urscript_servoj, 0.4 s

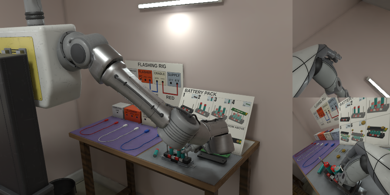R joints 3 52 -16 79 124 -59 -26, 472 -374 70, -23 81 -54, 96 28 1, 5, tips 16 37 134, 17 66 135, 7 49 68, -11 47 60. L joints -4 47 2 141 -28 -38 145, 514 350 608, 81 -56 17, -47 -80 -36, 104, tips 9 10 133, 25 -112 135, 7 -113 135, -11 -113 131. Torso joints 890. Base. Camera -581 -920 662, 79 56 -27, 56 -82 -6
servoj([0.0582, 0.9129, -0.2764, 1.3704, 2.1605, -1.0294, -0.4565]) # right
rq_move(243) # right
set_thumb([0.016, 0.037, 0.134]) # right
set_index([0.017, 0.066, 0.135]) # right
set_middle([0.007, 0.049, 0.068]) # right
set_ring([-0.011, 0.047, 0.060]) # right
servoj([-0.0707, 0.8125, 0.0340, 2.4623, -0.4876, -0.6579, 2.5385]) # left
rq_move(0) # left
set_thumb([0.009, 0.010, 0.133]) # left
set_index([0.025, -0.112, 0.135]) # left
set_middle([0.007, -0.113, 0.135]) # left
set_ring([-0.011, -0.113, 0.131]) # left
set_torso([0.890])
set_base([0.000, 0.000, 0.0000])

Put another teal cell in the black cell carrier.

servoj([0.0651, 0.8971, -0.2781, 1.3435, 2.1545, -1.0382, -0.4728]) # right
rq_move(255) # right
set_thumb([0.017, 0.045, 0.132]) # right
set_index([0.018, 0.058, 0.134]) # right
servoj([-0.0696, 0.8124, 0.0329, 2.4618, -0.4879, -0.6584, 2.5383]) # left
